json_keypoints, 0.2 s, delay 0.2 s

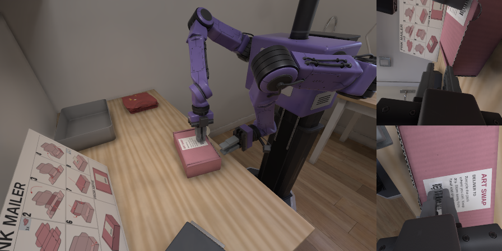R 454 -15 81, 5 10 -99, 100 -9 4, 13. L 407 96 91, 98 7 -17, -17 0 -98, 19. Base. Camera 708 511 550, -29 -77 -57, -92 38 -5
{"right": {"points": [447.7, -26.9, 199.8, 437.6, -13.7, 79.8, 470.2, -16.6, 81.2]}, "left": {"points": [289.4, 87.9, 111.9, 403.8, 95.7, 71.5, 410.7, 95.9, 110.3]}, "base": [0.0, 0.0, 0.000]}

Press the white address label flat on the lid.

{"right": {"points": [446.5, -22.8, 186.6, 436.5, -8.7, 66.8, 469.0, -12.1, 68.1]}, "left": {"points": [290.0, 87.3, 111.4, 404.4, 95.1, 71.0, 411.3, 95.2, 109.8]}}
